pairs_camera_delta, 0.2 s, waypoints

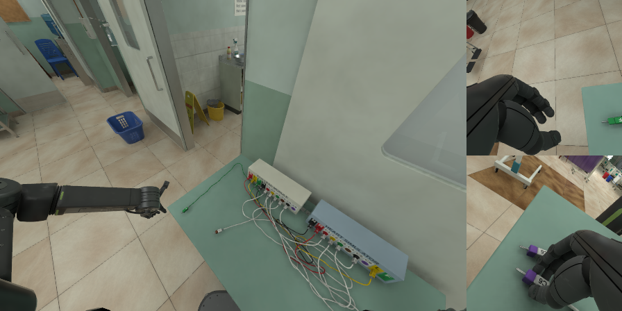R 564 656 475, 9 78 61, -79 43 -43, 11, tips 13 26 105, 20 50 105, 5 50 105, -8 34 55, -18 33 50. L -309 238 667, 29 61 74, 93 0 -36, 17, tips 13 -24 105, 20 -54 105, 5 -54 105, -8 -33 56, -18 -33 50. Base. Camera 813, 0 -70 -71

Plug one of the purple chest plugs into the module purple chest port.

R: position x=+0 y=+0 z=+0 grip=-11 thumb thumb_x=+2 thumb_y=+17 thumb_z=-6 index index_x=-2 index_y=-9 index_z=-3 middle middle_x=-1 middle_y=-5 middle_z=-3 ring ring_x=+0 ring_y=+0 ring_z=-3 little little_x=+0 little_y=+0 little_z=-2 | L: position x=+0 y=+0 z=+0 grip=-1 thumb thumb_x=+0 thumb_y=+1 thumb_z=+0 middle middle_x=+0 middle_y=+0 middle_z=+0 ring ring_x=+0 ring_y=+0 ring_z=+0 little little_x=+0 little_y=+0 little_z=+0 | base forward=+0 left=+0 turn_left=+0.0
